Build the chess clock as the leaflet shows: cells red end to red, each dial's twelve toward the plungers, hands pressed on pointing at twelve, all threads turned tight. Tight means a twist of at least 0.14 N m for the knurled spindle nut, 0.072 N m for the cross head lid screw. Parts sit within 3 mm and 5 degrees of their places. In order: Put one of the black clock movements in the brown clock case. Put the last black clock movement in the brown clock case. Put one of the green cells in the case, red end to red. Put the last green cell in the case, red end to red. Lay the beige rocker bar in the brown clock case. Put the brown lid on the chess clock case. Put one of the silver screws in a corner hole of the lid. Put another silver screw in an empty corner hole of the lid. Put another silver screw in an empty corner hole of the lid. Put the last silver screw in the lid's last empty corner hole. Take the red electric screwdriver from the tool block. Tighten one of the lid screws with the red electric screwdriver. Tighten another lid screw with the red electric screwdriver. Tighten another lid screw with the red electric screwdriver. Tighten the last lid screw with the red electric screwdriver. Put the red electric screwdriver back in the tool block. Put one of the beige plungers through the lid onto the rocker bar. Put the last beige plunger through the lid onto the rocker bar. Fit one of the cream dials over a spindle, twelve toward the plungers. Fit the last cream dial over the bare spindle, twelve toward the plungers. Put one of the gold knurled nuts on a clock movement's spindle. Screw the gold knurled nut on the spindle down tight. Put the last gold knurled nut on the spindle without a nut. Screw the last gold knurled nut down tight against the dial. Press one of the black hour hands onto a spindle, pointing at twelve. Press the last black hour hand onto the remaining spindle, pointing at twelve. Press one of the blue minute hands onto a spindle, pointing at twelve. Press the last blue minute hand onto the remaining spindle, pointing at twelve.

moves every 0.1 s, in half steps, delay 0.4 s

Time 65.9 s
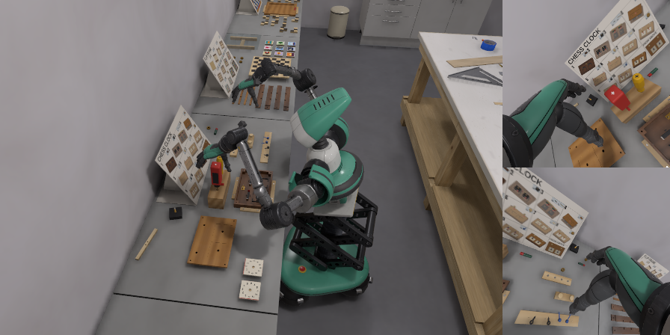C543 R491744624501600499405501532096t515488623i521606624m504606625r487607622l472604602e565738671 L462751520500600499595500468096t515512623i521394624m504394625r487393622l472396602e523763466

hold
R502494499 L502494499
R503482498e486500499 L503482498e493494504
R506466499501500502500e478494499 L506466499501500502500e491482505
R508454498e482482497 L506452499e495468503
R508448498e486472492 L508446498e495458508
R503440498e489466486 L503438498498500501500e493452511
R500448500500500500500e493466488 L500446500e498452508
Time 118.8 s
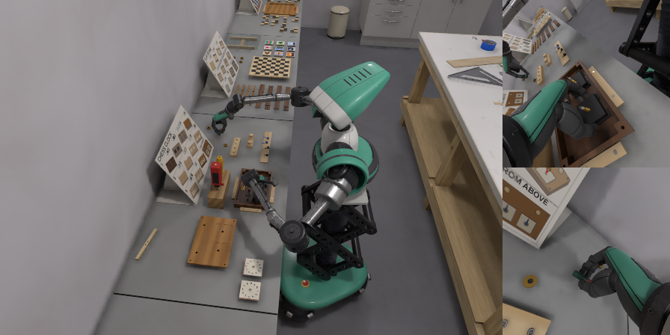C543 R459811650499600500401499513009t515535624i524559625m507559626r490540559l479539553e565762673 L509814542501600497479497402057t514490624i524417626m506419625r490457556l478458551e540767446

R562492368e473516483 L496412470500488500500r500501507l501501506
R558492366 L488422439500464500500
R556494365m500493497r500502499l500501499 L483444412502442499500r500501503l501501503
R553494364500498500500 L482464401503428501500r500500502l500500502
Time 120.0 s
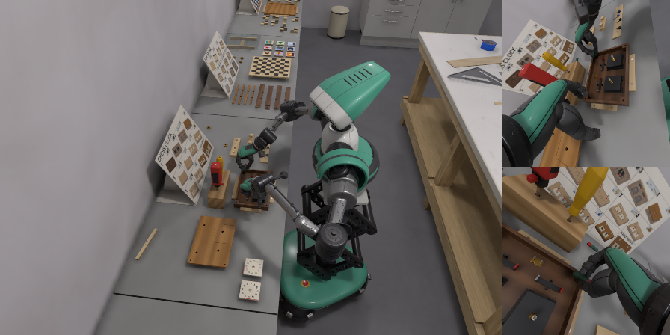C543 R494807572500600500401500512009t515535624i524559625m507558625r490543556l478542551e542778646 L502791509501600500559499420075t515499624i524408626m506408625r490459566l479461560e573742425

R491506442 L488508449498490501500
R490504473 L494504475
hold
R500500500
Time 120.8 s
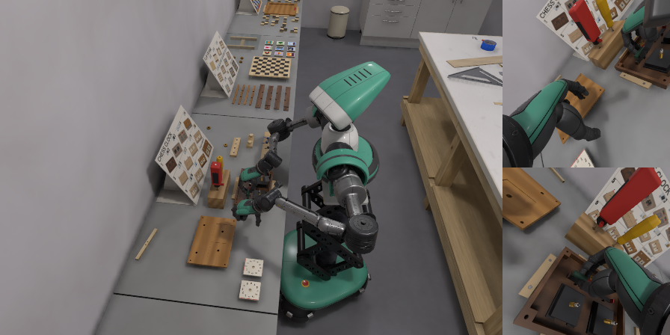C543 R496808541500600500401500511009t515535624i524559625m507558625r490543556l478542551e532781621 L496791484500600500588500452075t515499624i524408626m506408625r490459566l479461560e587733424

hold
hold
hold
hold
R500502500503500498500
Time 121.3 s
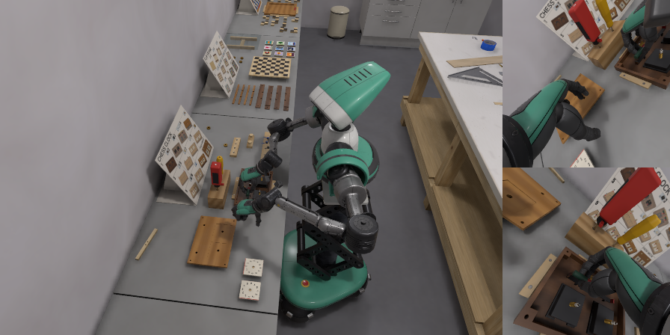C543 R497808541500600500401500511009t515535624i524559625m507558625r490543556l478542551e533781621 L496791484500600500588500452075t515499624i524408626m506408625r490459566l479461560e587733424

R498504501510500496500
R498504501511500495500e487484487
R500504500510502496500
R500508500506502499500e489482497
R501510502e492484502
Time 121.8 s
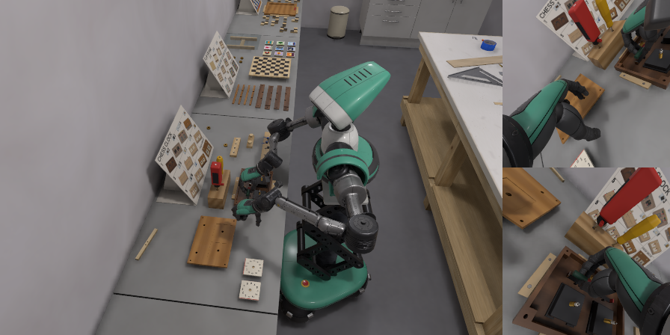C543 R496809542501600504401501511009t515535624i524559625m507558625r490543556l478542551e532781620 L497791485500600500588500452075t515499624i524408626m506408625r490459566l479461560e587733424

R500506500
R500504496
hold
R500500496
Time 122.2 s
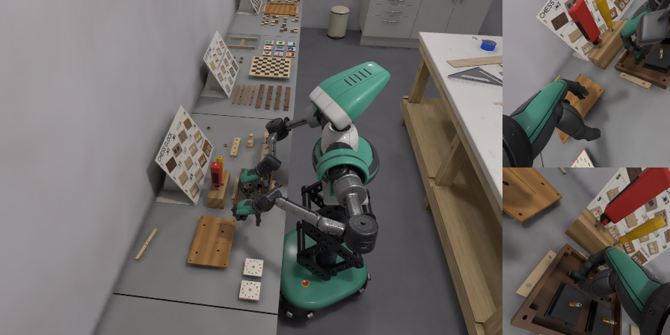C543 R496810542503600508401502512009t515535624i524559625m507558625r490543556l478542551e530777619 L496791484500600500588500452075t515499624i524408626m506408625r490459566l479461560e587733424

R501502497496500500500
R500506500489500502500
R502508503488500503500
R502508503489500502500
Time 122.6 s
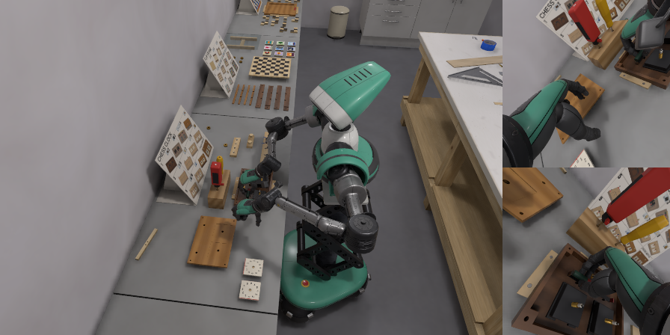C543 R496811541503600508401502512009t515535624i524559625m507558625r490543556l478542551e530777618 L497791484500600500588500452075t515499624i524408626m506408625r490459566l479461560e587733424

R499504503493500500500
R499502503
hold
hold
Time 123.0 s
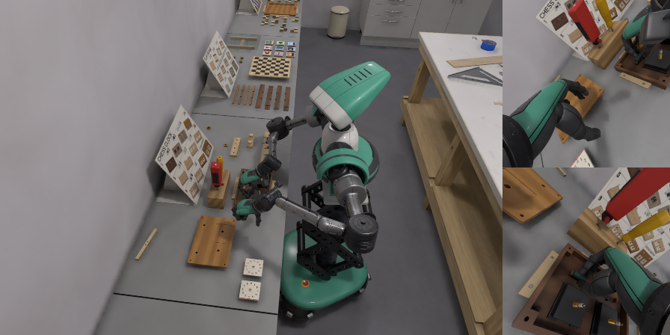C543 R496812541501600501401501512009t515535624i524559625m507559625r490543556l478542551e531779622 L497791485500600500588500452075t515499624i524408626m506408625r490459566l479461560e587733424

Rt500507498i499497499m499496498
R500500500500502500500t500501500i500500501m500499500
R500496500500500500500t500499500i500501500m500501500
R501490502t500499500i500502500m500502500
R503488501t500498499i500502499m500502499
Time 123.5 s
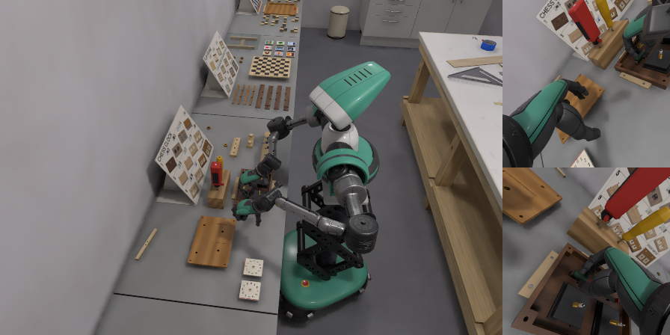C543 R496813541502600499401502512010t515534625i524559625m507559625r490543556l478542551e532779623 L497791484500600500588500452075t515499624i524408626m506408625r490459566l479461560e587733424

R503490501t500497500i500503500m500503500
Rt500497500m500503500r500498504l501498504 L500498500
Rl500499503
Rr500498507l501498505
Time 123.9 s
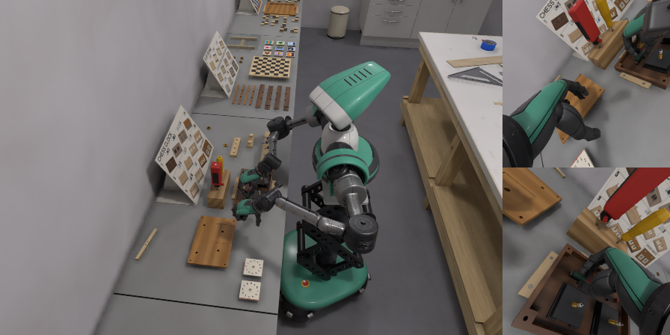C543 R497811541502600499401502512014t515532624i524561625m507561625r490543556l478542551e532779622 L497791485500600500588500452075t515499624i524408626m506408625r490459566l479461560e587733424

Rr500500504l500499503
R500498500t500504500i500496500m500497500r500499506l501499505
R503494501t500505500i500494500m500495500
R504490500499500503500t500505500i500494500m500495500
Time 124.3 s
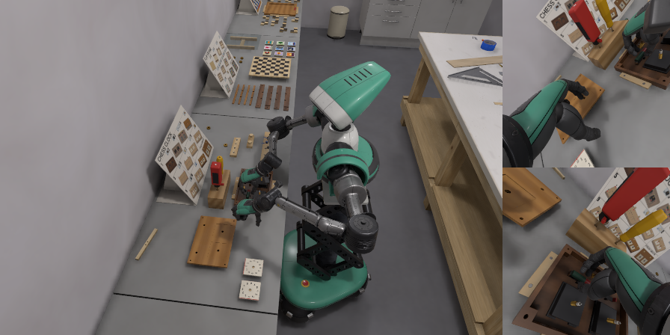C543 R497811541502600499401502512018t515530624i524563626m507564625r490541562l478540555e532779622 L496791484500600500588500452075t515499624i524408626m506408625r490459566l479461560e587733424

Rt500505500i500494500m500494500
Rt500505500i500494500m500494500
R501502502t500505500i500494500m500494500
R501506502t500505500m500495500
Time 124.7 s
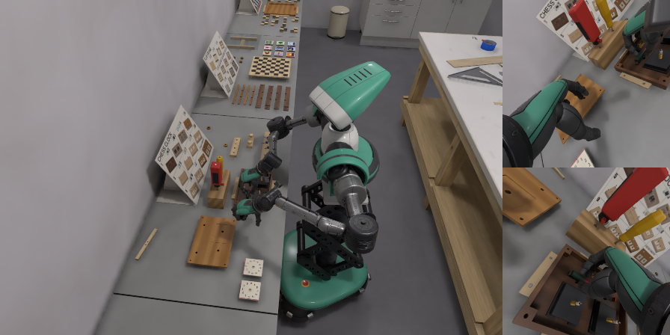C543 R497809541501600499401501512008t515535625i524557626m507559625r490540566l479539559e531779622 L496791484500600500588500452075t515499624i524408626m506408625r490459566l479461560e587733424

R502510499t500502499i499497499m499498499
R502512499t500507498i499496498m499496498r500500499l500500499
R503516501t501508497i499494498m499496498r500500497l500500498
R503520501t501506498i499494498m500497499l500500497
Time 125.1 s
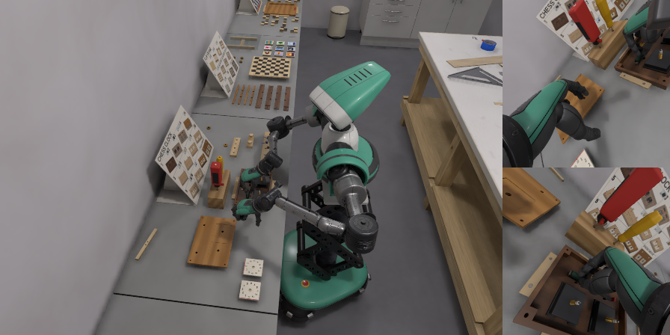C543 R497810542500600499401500512000t515541625i524551626m507552625r490540566l479539559e532779623 L496791484500600500588500452075t515499624i524408626m506408625r490459566l479461560e587733424

R503520501t500503499i499496499m500498500r500500497
R503520501i499499499r500501497l500501498
R500500500500500500500
R500498500501500497500
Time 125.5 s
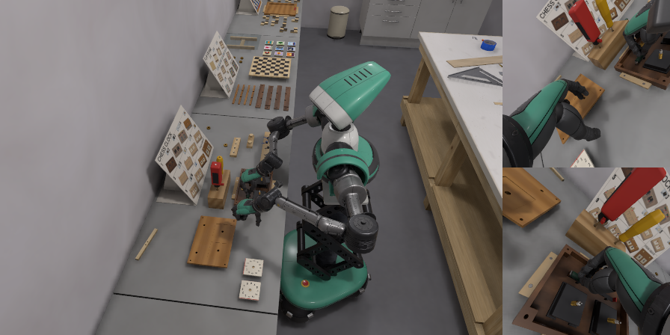C543 R497811541500600499401500512000t515542624i524550626m506550624r490540564l479539557e532780623 L496791485500600500588500452075t515499624i524408626m506408625r490459566l479461560e587733424

R500500500
hold
hold
hold
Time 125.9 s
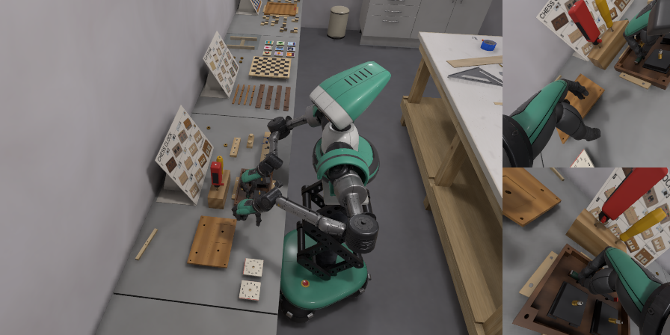C543 R497811541500600498401500512000t514541624i523548625m506550625r490541561l478540555e532780623 L497791484500600500588500452075t515499624i524408626m506408625r490459566l479461560e587733424

R502476499502500499500
R503448501i501503501
R514416501500498500500t501500499i502507502m500504500r500500501l501500501e480468491
R526396505t500491500i502512501m500512501r500500502l501499503e468438498
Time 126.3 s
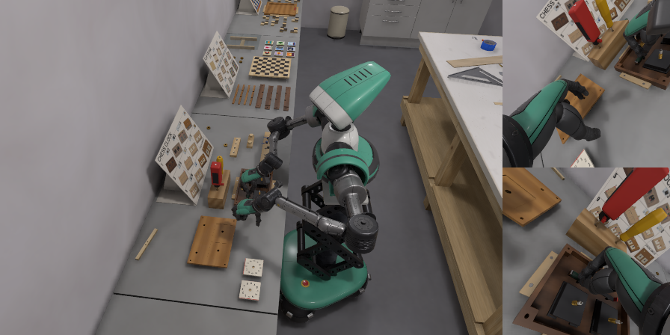C543 R497811541501600499401501512000t514540624i523548625m506549624r490541561l478540555e532780623 L497791484500600500588500452075t515499624i524408626m506408625r490459566l479461560e587733424

R532378511500498500500t500486500i501517501m500514500r500499505e459402509
R530370522500496500500i500514500m500513501r500499503l500499503e460374520
R519370535i499508499m500507500r500500502e475360539
R504374549501496497500e494358555
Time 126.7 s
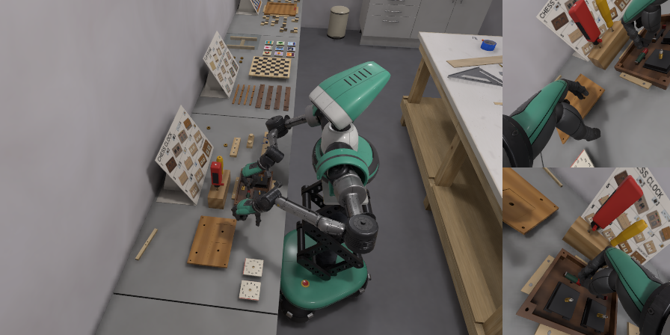C543 R501793542500600499401501511005t515536624i524556627m506557625r490541563l479540557e528773621 L496791484500600500588500452075t515499624i524408626m506408625r490459566l479461560e587733424

R480392571501494497500e521366584
R457418587500494500500t500499500e545390604
R430460597500494500500e555436602
R415502594500494500500e552492588
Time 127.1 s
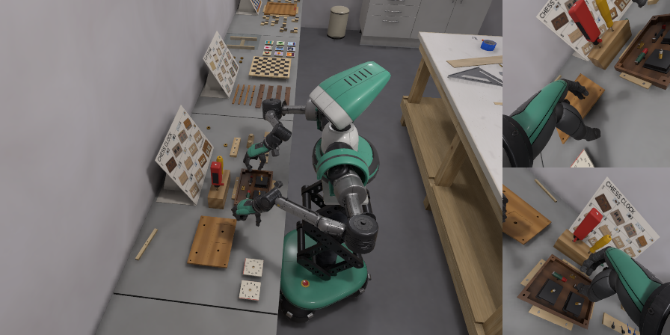C543 R504768550500600500400500507025t515527624i524567625m506567625r490540566l479539559e523746629 L496791484500600500588500452075t515499624i524408626m506408625r490459566l479461560e587732424

R407544585500494500500e539530563
R407566574500494500500e530552549
R412584563500494500500
R417596553501494502500
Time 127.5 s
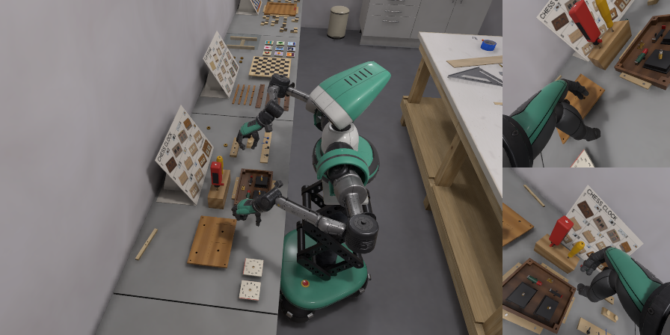C543 R492761567500600500400500503026t515526624i524567625m506567625r490540566l479539559e532732648 L497791485500600500588500452075t515499624i524408626m506408625r490459566l479461560e587733424

R424604544
R427608538501496502500
R435606528e499538494
R444596520501498502500e495532489
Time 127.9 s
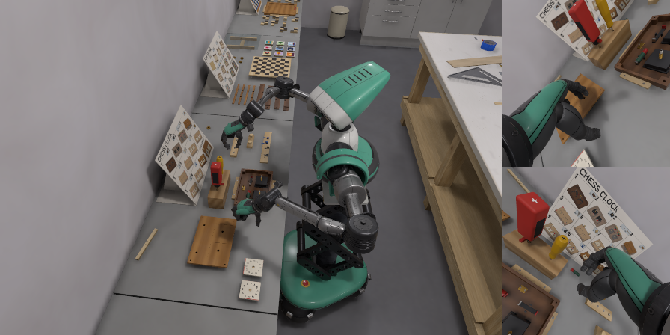C543 R473777580501600500400501499026t515526624i524567625m506567625r490540566l479539559e537742656 L496791485500600500588500452075t515499624i524408626m506408625r490459566l479461560e587733424

R461574512e495526489
R474552507
R487526501499500503500
R497510499
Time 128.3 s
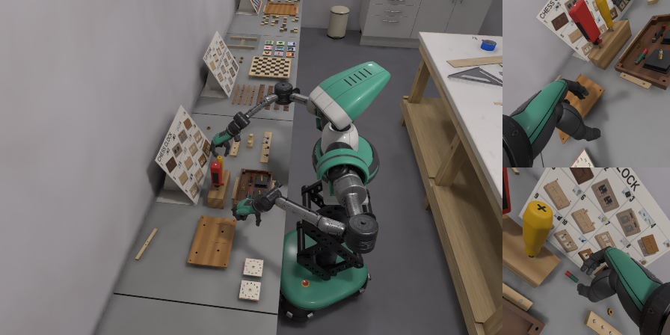C543 R458800587501600500400501497026t515526624i524567625m506567625r490540566l479539559e537750655 L496791485500600500588500452075t515499624i524408626m506408625r490459566l479461560e587733424

hold
hold
hold
R498516497
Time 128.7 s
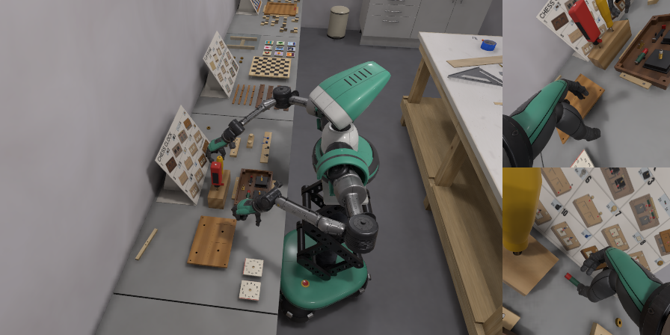C543 R456805588500600500400500497026t515526624i524567625m506567625r490540566l479539559e537753653 L496791485500600500588500452075t515499624i524408626m506408625r490459566l479461560e587733424

R496532493
R497540495
R497538499
R499534498
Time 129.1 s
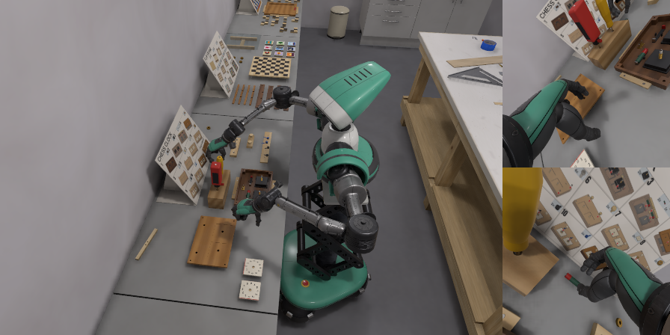C543 R456807587500600500400500497026t515526624i524567625m506567625r490540566l479539559e537754653 L497791485500600500588500452075t515499624i524408626m506408625r490459566l479461560e587733424

R502530499
R500518500
hold
hold
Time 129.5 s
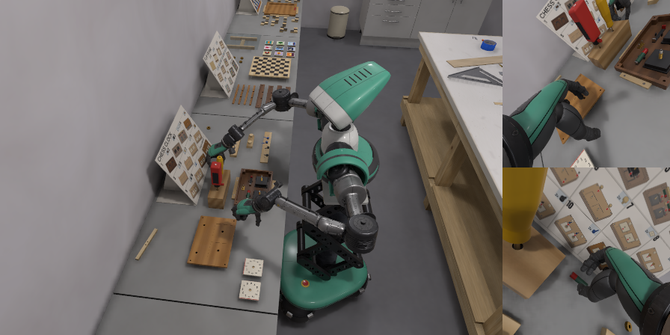C543 R455815586500600500400500497026t515526624i524567625m506567625r490540566l479539559e536757652 L496791485500600500588500452075t515499624i524408626m506408625r490459566l479461560e587733424

hold
R501500502
R501502502
R500504500
hold
R502502499t500504500i500495500m500495500
R502502499500502500500
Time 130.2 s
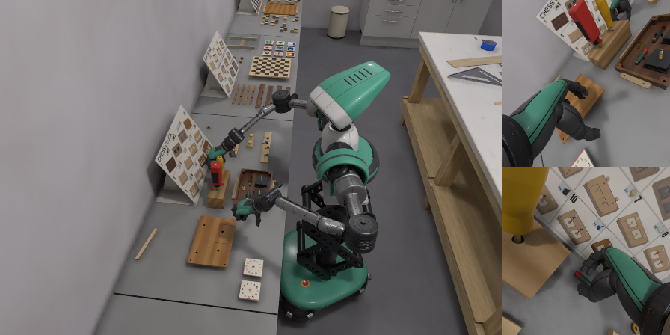C543 R455817587500600500400500497026t515526624i524567625m506567625r490540566l479539559e536758651 L496791484500600500588500452075t515499624i524408626m506408625r490459566l479461560e587733424

R500504500t501504500i500495500m500495500
R500504500500500500500t501504500i500494500m500495500
Ri500495500m500495500
Rt501505500i500495500m500495500
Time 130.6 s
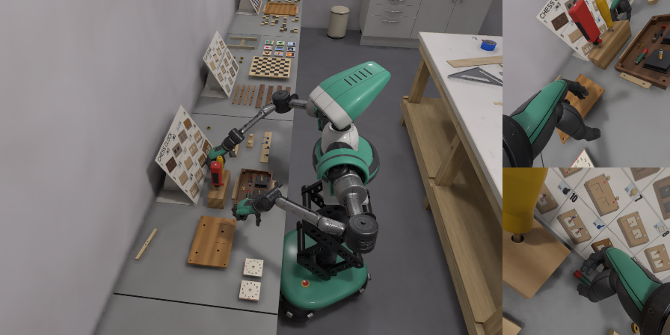C543 R455817586500600500400500497022t514528624i524565626m506564625r490540566l479539559e536758651 L497791484500600500588500452075t515499624i524408626m506408625r490459566l479461560e587733424

Rt500505500
R501504502t500504499i499497499m500499499
Rt501509497i499495498m500498498r500500498l500501498
Rt501513496i499493497m500495497r500500497l501500497
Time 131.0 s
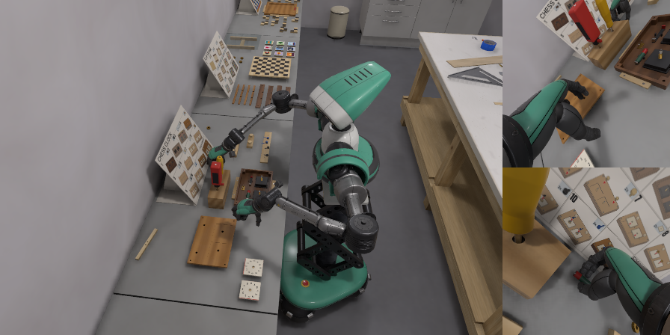C543 R455817586500600500400500497013t515530624i524559626m506558625r490540566l479539559e536758651 L497791484500600500588500452075t515499624i524408626m506408625r490459566l479461560e587733424

Rl501500497
R504492502500498500500i499493498m500494498r500500497l501500498
R512474504500496500500t502513496r500500497l500500498
R524464509500482500500l500500498
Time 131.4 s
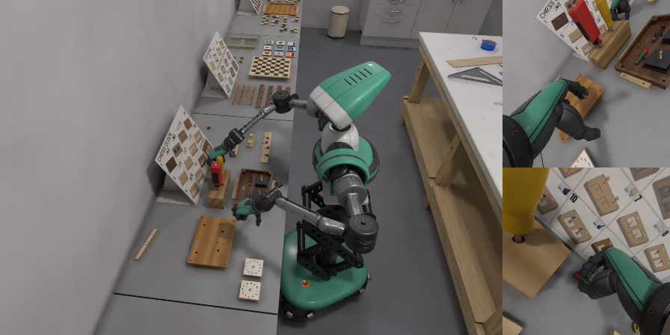C543 R455817586500600500400500497010t515532624i524558626m506557625r490540565l479540558e536759651 L497791484500600500588500452075t515499624i524408626m506408625r490459566l479461560e587733424

R544470515500458500500r500500497l500500498
R555482520502438499500
R557490521502428499500r500501497l500501498
R554496519499424498500
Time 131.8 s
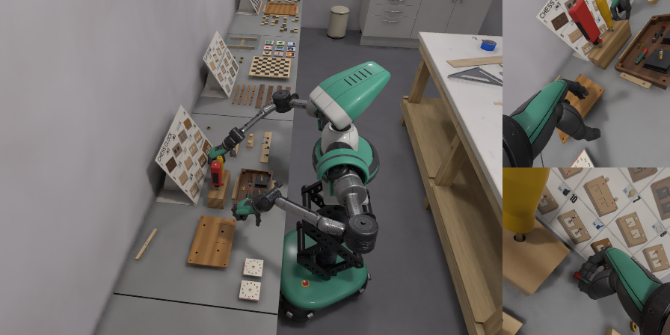C543 R457814587500600500400500495009t514532624i524557626m507557625r490540561l479539555e538757654 L496791484500600500588500452075t515499624i524408626m506408625r490459566l479461560e587733424

R551498518499424498500
R548500517499424498500r499501499l500501499
R550502516499422498500
R551502518499422498500e512498509
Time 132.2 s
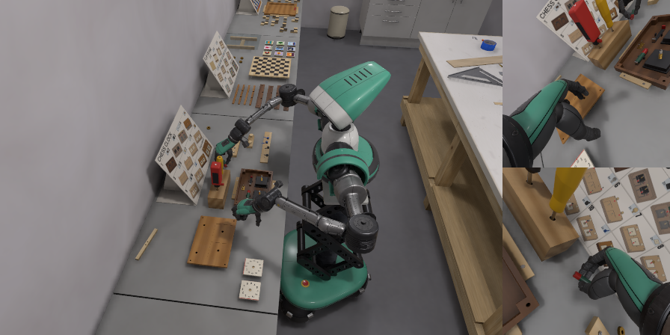C543 R469811591500600501415500447009t515533624i524557626m507557625r491541557l479540552e549754665 L497791485500600500588500452075t515499624i524408626m506408625r490459566l479461560e587733424

R553504517501422497500r500501499l500501499
R554506519501426497500
R558510518501432497500
R554512519499450498500
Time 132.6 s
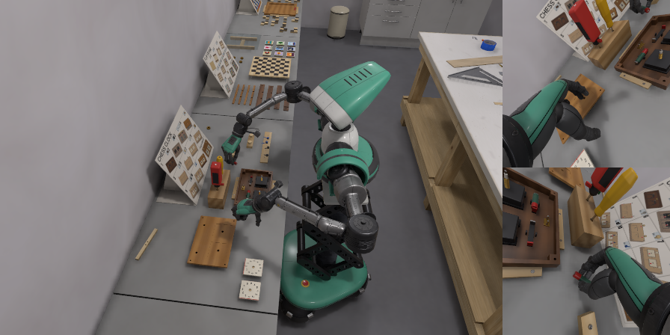C543 R480811595499600501455500411009t515533624i524557626m507557625r490542557l478541551e554753668 L496791484500600500588500452075t515499624i524408626m506408625r490459566l479461560e587733424

R547514516499474498500
R533512512
R518506506501498497500
Rt503512496i498493497r500501500
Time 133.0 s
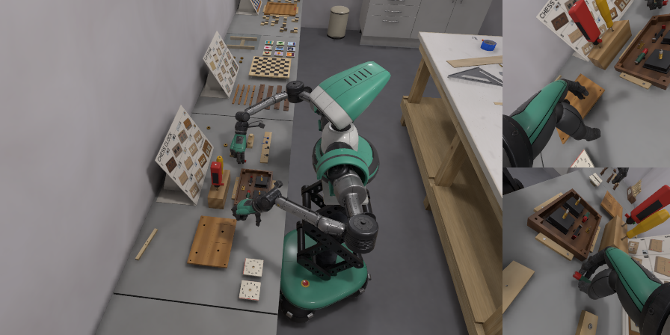C543 R489812598499600501497501400009t515533624i524557626m507557625r490542556l478542551e556755670 L496791484500600500588500452075t515499624i524408626m506408625r490459566l479461560e587733424

hold
hold
hold
hold
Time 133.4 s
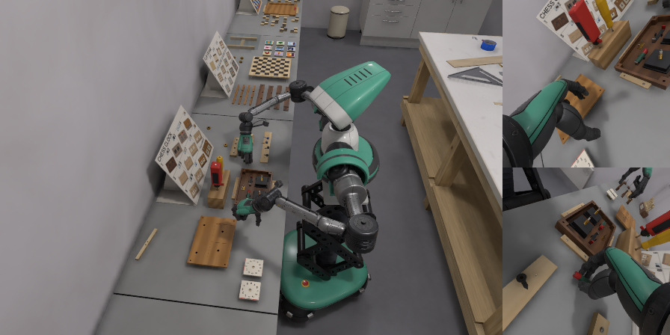C543 R495814600500600501504501400009t515533624i524557626m507557625r490543556l478542551e559755671 L497791485500600500588500452075t515499624i524408626m506408625r490459566l479461560e587733424

hold
hold
hold
hold
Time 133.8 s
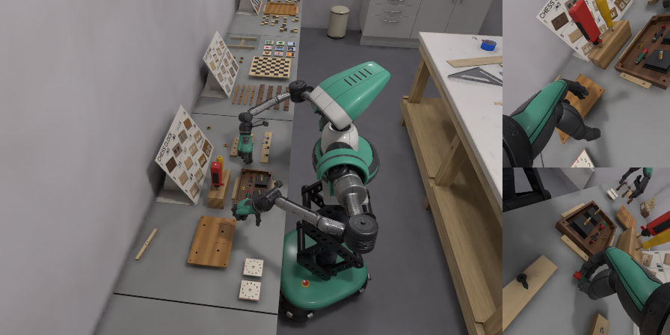C543 R495814600500600501504501400009t515533624i524557625m507556625r490543556l478542551e558755671 L496791484500600500588500452075t515499624i524408626m506408625r490459566l479461560e587733424

R500504500
R500508500
R500510500
R500508500
R500506500
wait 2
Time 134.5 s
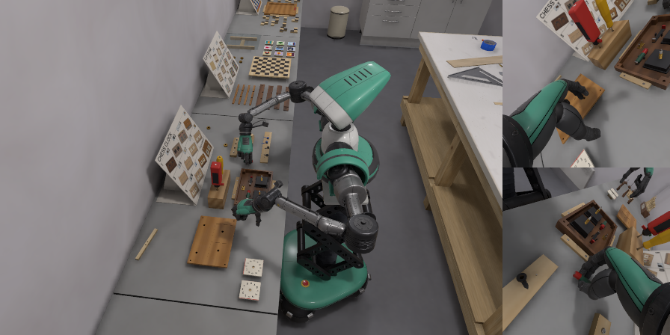C543 R495815600500600501504501400009t515533624i524557625m507556625r490543556l478542551e558755671 L496791485500600500588500452075t515499624i524408626m506408625r490459566l479461560e587733424

hold
Rt501506499i499496499m499497499 L500502523t500494500i500504500m500505500
R500500500500502500500t500501500i500499500m500499500 L499506552500502500500t500489500i500510500m500511500
Rt500499500i500501500m500501500 L497510584500512500500t500488500i500511500m500512500
R500496500500500500500t500499500i500502500m500502500 L496512605500522500500t500489500i500511500m500512500
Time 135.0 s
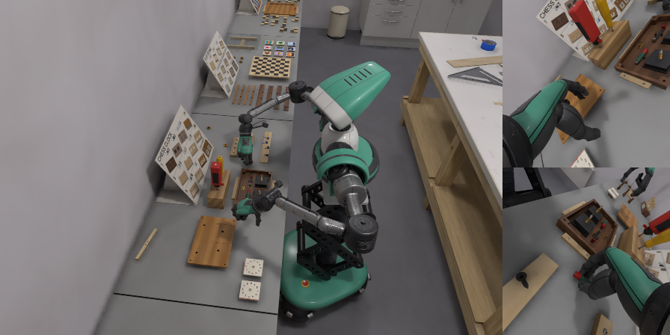C543 R495816600500600501504501400009t515533624i524557625m507556625r490543556l478542551e558756671 L496791485500600500588500452075t515499624i524408626m506408625r490459566l479461560e587733424

R500476500t500498500i500502500m500503500 L498512623500532500500t500490500i500511500m500512500
R500450504500502500500t500498500i500503500m500503500 L497512633500538500500t500491500i500512500m500511500
R504426518498520501500t500496500i500507500m500508500r500498503l500498503 L496510636500542500500t500491500i500506500m500506500e380578550
R510412536498540501500t500498500r500497504l500499503 L498510635500546500500t500497500i500505500m500503500
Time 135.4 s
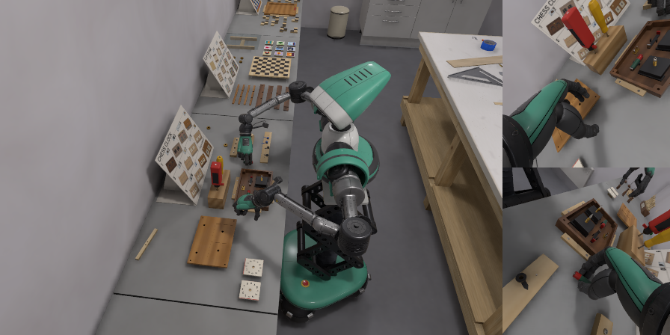C543 R495816600500600501503501400013t515530624i524559626m507558625r490543556l478542551e558756671 L496793500500600500584500445050t515486624i524420626m506422626r490459566l479461560e575741425

R515418554500560500500r500498506l501498506 L498510635499548503500t500497500
R518434564500572500500m500501500l501499504 L498510635501550502500t500498499i500504499m500503499
R520452570498576501500l500500503 L498512635501550502500t500492498i500505498m500505498r500500498l500500498
R519462573498576501500r500500502l500500502 L496512636501550502500t500499500i500499500m501500500r500501500l501500500
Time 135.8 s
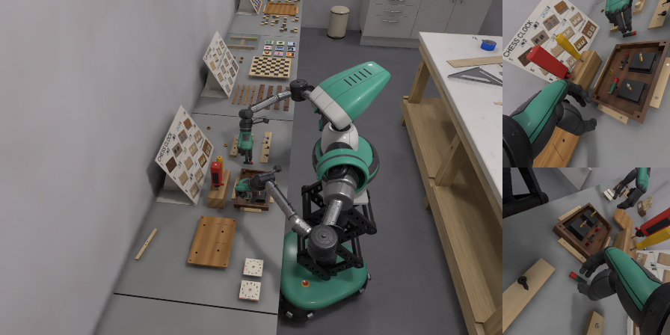C543 R496803603500600500489500401023t515527624i524565626m506565625r490541559l478541553e564751675 L496795528501600500564499423030t515476625i524431626m506432626r490459566l479461560e551757435

R519470577500576500500r500500502 L496514636502546499500i500498501m500498501l500500501e425520614
R522476582500576500500r500500502 L496514636502544499500l500500501e436510617
R523484587500570500500r500500502l500500501 L495516634503540501500m500499500
R524492589500558500500e578486494 L497518633501534502500
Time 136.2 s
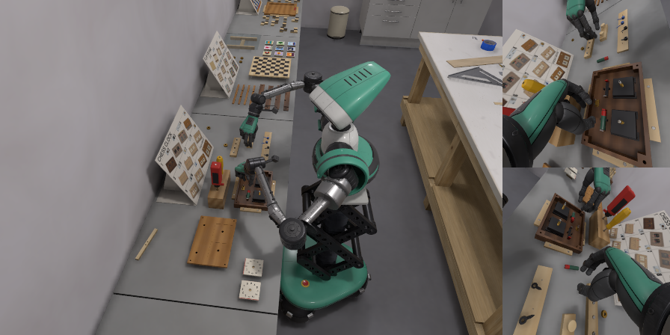C543 R499792616499600500446500416024t515527624i524566626m506566625r490540563l478540557e584743680 L496798552500600500537500407021t515471623i524436624m506435624r490459565l479461559e531767455

R519500573500534500500 L498520623501524502500
R514506550l501499501 L496522608503514501500
R507506526500502500500 L495522580
R502502508 L496518551
